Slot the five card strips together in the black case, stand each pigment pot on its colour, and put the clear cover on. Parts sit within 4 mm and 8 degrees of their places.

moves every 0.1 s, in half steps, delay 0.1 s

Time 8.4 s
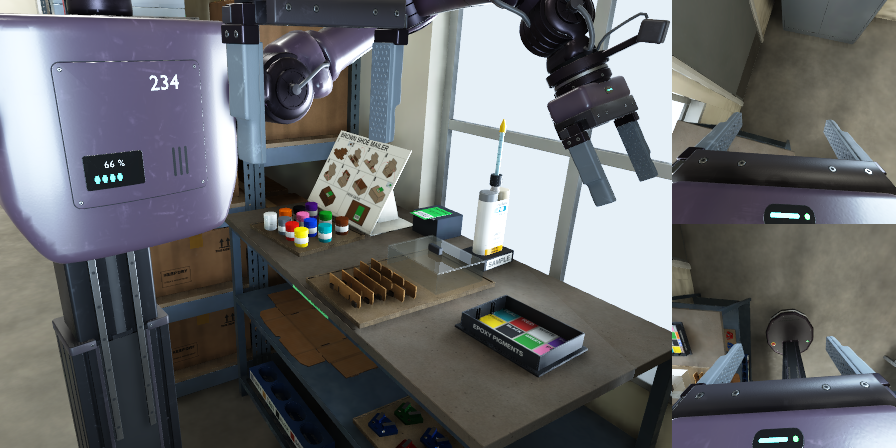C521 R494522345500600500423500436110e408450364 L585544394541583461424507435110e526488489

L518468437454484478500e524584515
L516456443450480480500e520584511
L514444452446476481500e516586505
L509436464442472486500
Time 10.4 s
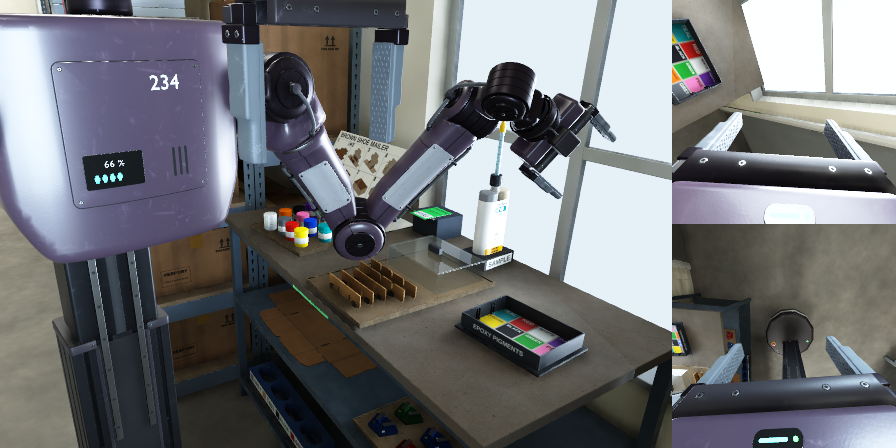C521 R494522345500600500423500436110e408450364 L600557462571562534565424505110e507584468

L413658661494460555500e439526492
L404642649491466552500e451518496
L403622638488474550500e463512501
L408602626483482543500e474506507
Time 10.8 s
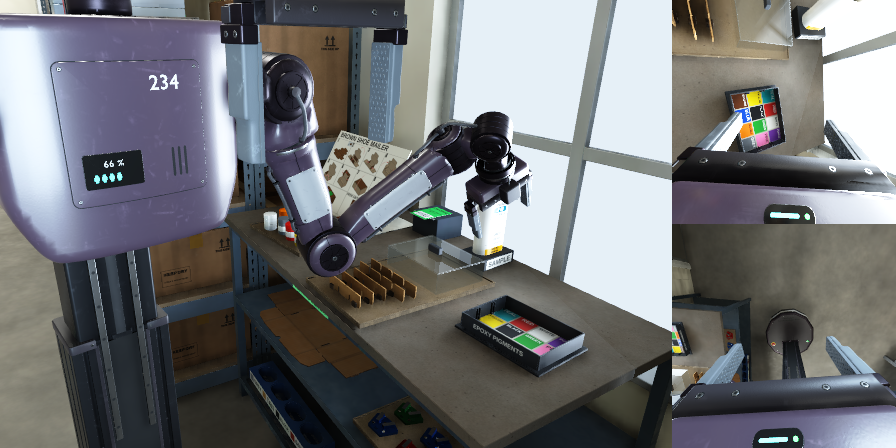C521 R494522345500600500423500436110e408450364 L580591497528586543585457531110e493591465

L416584612481488533500e481502510
L426566597478492524500e490498512
L437552583479494516500e497498513
L446544572481496510500e500496516
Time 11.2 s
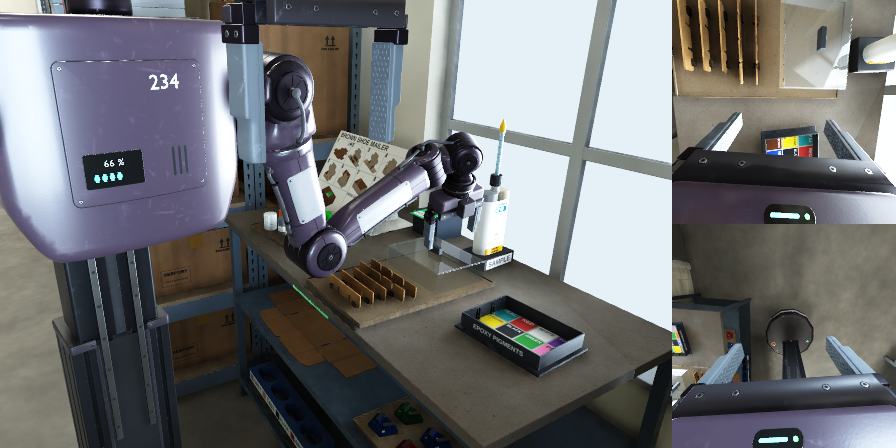C521 R494522345500600500423500436110e408450364 L562610519503596529589484544110e489592465

L451536563482498506500e501496514
L456532554485498503500e500496513
L459530547486498501500e501498511
L460528540487498500500e500498510
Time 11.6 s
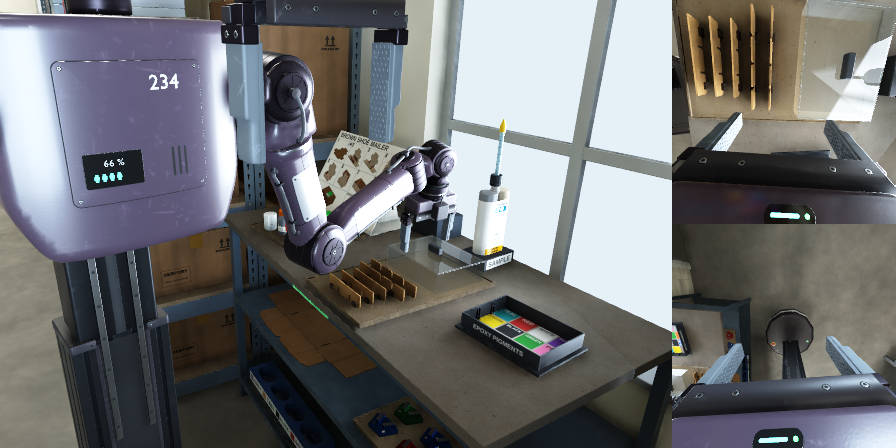C521 R494522345500600500423500436110e408450364 L552619532498599515588495547110e489592467

L462526534488498498500e499498507
L467522527488498498500e501498508
L471518523491498498500e502498507
L473516517493498499500e499498504
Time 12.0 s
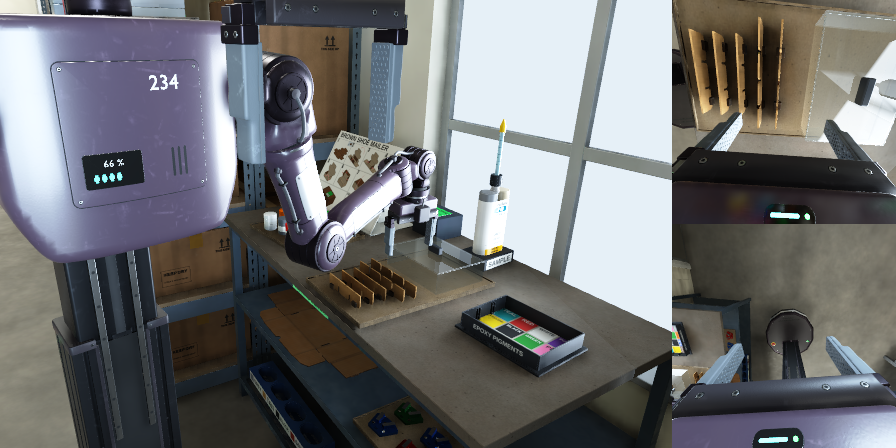C521 R494522345500600500423500436110e408450364 L544625539499600505587499549110e489591469

L477514512494500498500e499498504
L481512510496500499500
L486508507497500500500
L491502505498500499500
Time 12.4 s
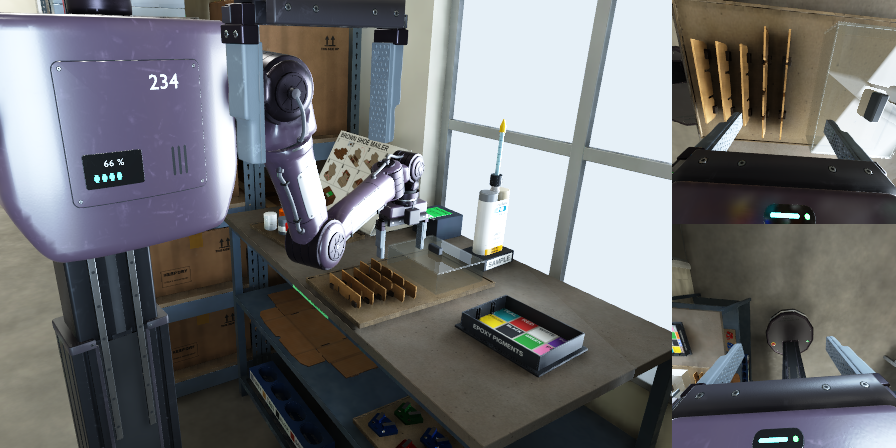C521 R494522345500600500423500436110e408450364 L540628542499600501587500549110e489591469

hold
hold
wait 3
L494498501
hold
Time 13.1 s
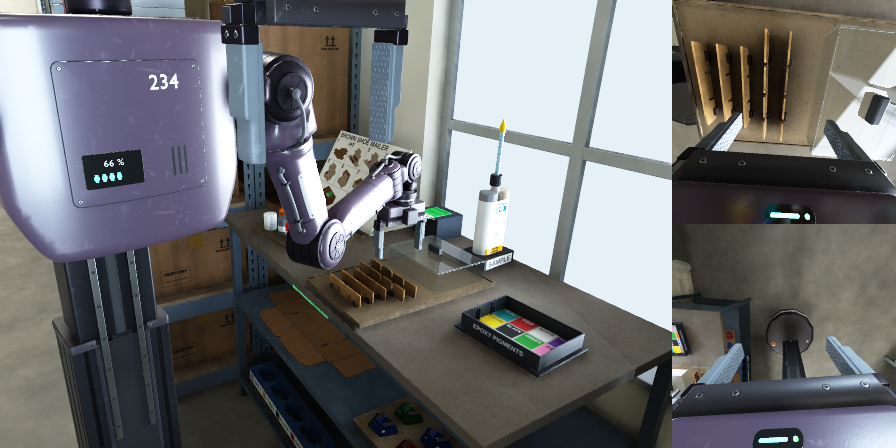C521 R494522345500600500423500436110e408450364 L539628542500600500587500549110e489591469

L497498500
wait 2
L497504500500500500460
L497512500500500500460
L497516500500500500460
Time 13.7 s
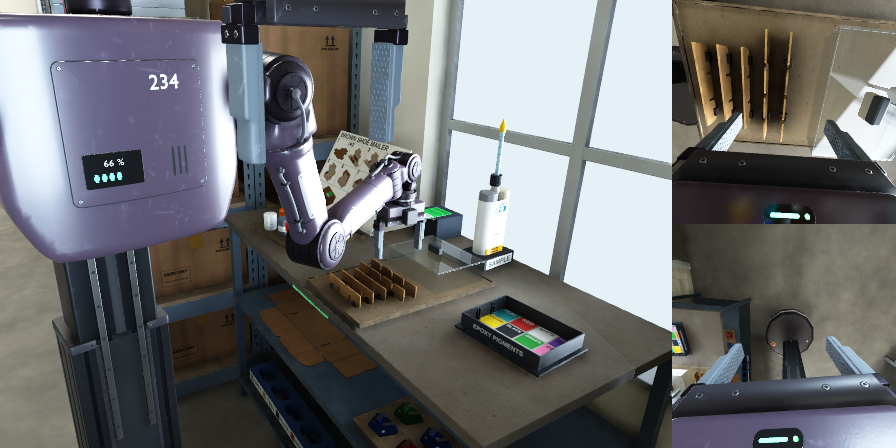C521 R494522345500600500423500436110e408450364 L539629542500600500587500549110e489591469

L497516500
L497514500500500500460
L500514500500500500460
L500516500500500500460
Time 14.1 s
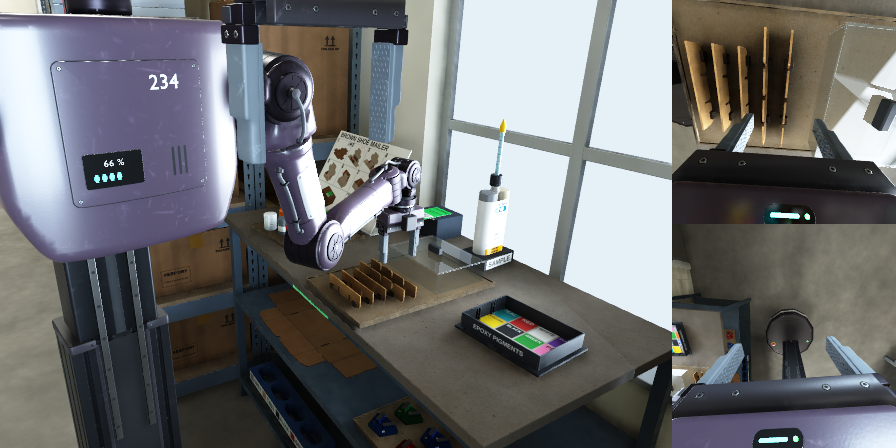C521 R494522345500600500423500436110e408450364 L539633542500600500587500549072e488591469

L497516500500500500467
L497514500
L497514500
L497514500
